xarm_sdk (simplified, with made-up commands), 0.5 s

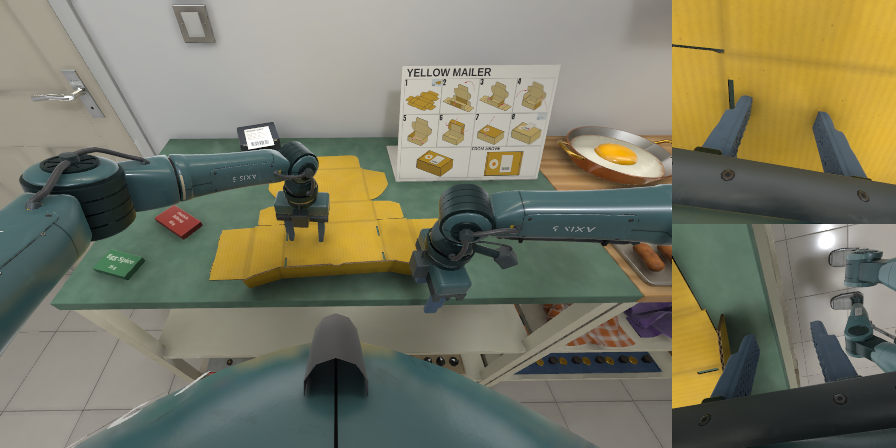R 357 -168 57, 0 0 -100, -100 -6 0, 50. L 530 71 15, 0 0 -100, -5 -100 0, 60. Base. Head 0 48. Camera 105 0 524, 67 0 -74, 0 -100 0
right.set_servo_cartesian([356.5, -167.8, 57.3, 179.9, -0.2, -86.8])
right.set_gripper_position(388)
left.set_servo_cartesian([529.8, 70.5, 14.8, 180.0, 0.0, -3.1])
left.set_gripper_position(460)
base.move(0.0, 0.0, 0.0)
head.move(0.0, 48.0)

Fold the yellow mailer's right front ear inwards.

right.set_servo_cartesian([436.1, -148.2, 56.2, 179.8, 0.0, -85.4])
right.set_gripper_position(617)
left.set_servo_cartesian([529.9, 70.5, 0.8, 179.9, 0.5, -3.7])
base.move(0.1, 0.1, 0.0)
head.move(-0.1, 47.8)
